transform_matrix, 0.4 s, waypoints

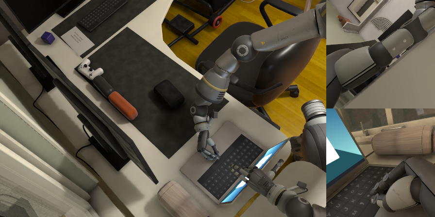R 655 37 32, -57 62 -55, 67 73 14, 0, tips 12 35 104, 18 42 106, 3 41 105, -9 36 98, -16 40 89. L 571 168 188, 41 -50 -77, -48 59 -64, 0, tips 104 -16 34, 17 -28 82, 5 -29 81, -11 -93 101, -30 -101 75. Camera 686 522 1252, 11 -52 -85, -98 8 -18
right matrix: -0.484 0.667 -0.566 0.655 0.287 0.732 0.618 0.037 0.827 0.137 -0.546 0.032; gripper: 0.000; thumb: 0.012 0.035 0.104; index: 0.018 0.042 0.106; middle: 0.003 0.041 0.105; ring: -0.009 0.036 0.098; little: -0.016 0.040 0.089
left matrix: -0.772 -0.484 0.412 0.571 -0.636 0.592 -0.495 0.168 -0.004 -0.644 -0.765 0.188; gripper: 0.000; thumb: 0.104 -0.016 0.034; index: 0.017 -0.028 0.082; middle: 0.005 -0.029 0.081; ring: -0.011 -0.093 0.101; little: -0.030 -0.101 0.075

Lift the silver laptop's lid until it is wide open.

right matrix: -0.479 0.671 -0.565 0.655 0.308 0.732 0.608 0.028 0.822 0.117 -0.558 0.014; thumb: 0.013 0.039 0.103; index: 0.018 0.040 0.105; ring: -0.010 0.042 0.102; little: -0.023 0.044 0.092
left matrix: -0.772 -0.488 0.407 0.572 -0.635 0.593 -0.495 0.170 0.000 -0.641 -0.768 0.211; index: 0.017 -0.020 0.071; middle: 0.005 -0.025 0.073; ring: -0.011 -0.094 0.101
